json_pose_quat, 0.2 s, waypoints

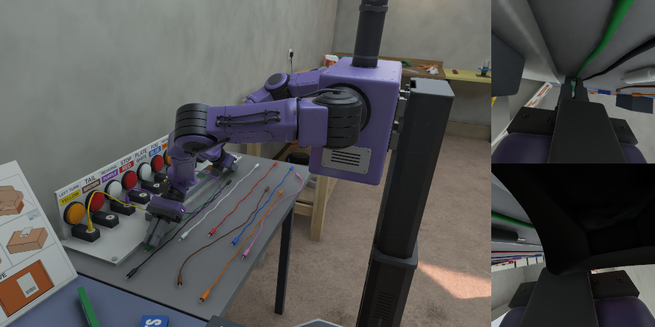R 506 -263 24, -17 -76 -63, 97 -25 4, 10. L 509 290 20, 3 78 -63, -100 3 0, 10. Base. Camera -28 1000 634, 33 -86 -40, -93 -37 4
{"right": {"position": [0.506, -0.263, 0.024], "rotation": [0.278, 0.718, 0.547, -0.329], "gripper": 0.010}, "left": {"position": [0.509, 0.290, 0.020], "rotation": [0.311, -0.629, 0.647, 0.299], "gripper": 0.010}, "base": [0.000, 0.000, 0.000]}

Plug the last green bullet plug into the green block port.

{"right": {"position": [0.489, -0.263, 0.026], "rotation": [0.302, 0.681, 0.580, -0.330], "gripper": 0.001}, "left": {"position": [0.511, 0.289, 0.020], "rotation": [0.311, -0.628, 0.647, 0.300], "gripper": 0.000}}
